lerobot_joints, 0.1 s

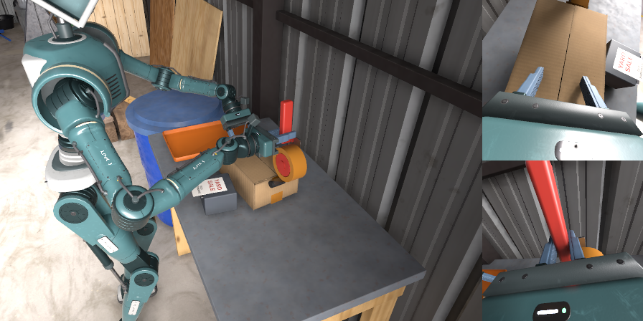R joints 32 52 -43 105 -18 -21 -108, 617 -238 1072, 96 28 -2, 28 -96 6, 22. L joints 50 24 -60 80 77 -53 -36, 544 -5 910, 21 -68 -70, -96 -29 -1, 71. Torso joints 454. Base. Camera 272 -1116 1609, 18 81 -56, 97 -23 -1
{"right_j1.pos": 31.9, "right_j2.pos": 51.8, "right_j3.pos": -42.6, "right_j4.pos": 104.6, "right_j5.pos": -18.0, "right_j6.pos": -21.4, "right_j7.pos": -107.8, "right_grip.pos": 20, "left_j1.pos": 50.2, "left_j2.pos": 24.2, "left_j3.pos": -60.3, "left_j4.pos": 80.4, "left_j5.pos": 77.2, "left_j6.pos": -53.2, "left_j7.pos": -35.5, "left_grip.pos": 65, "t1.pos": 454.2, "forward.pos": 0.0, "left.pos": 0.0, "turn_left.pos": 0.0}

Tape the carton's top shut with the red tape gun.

{"right_j1.pos": 35.2, "right_j2.pos": 52.8, "right_j3.pos": -44.7, "right_j4.pos": 107.0, "right_j5.pos": -14.3, "right_j6.pos": -24.5, "right_j7.pos": -108.3, "right_grip.pos": 0, "left_j1.pos": 50.0, "left_j2.pos": 24.0, "left_j3.pos": -60.9, "left_j4.pos": 79.5, "left_j5.pos": 76.7, "left_j6.pos": -53.5, "left_j7.pos": -35.6, "left_grip.pos": 64, "t1.pos": 453.7, "forward.pos": 0.1, "left.pos": -0.1, "turn_left.pos": 0.0}
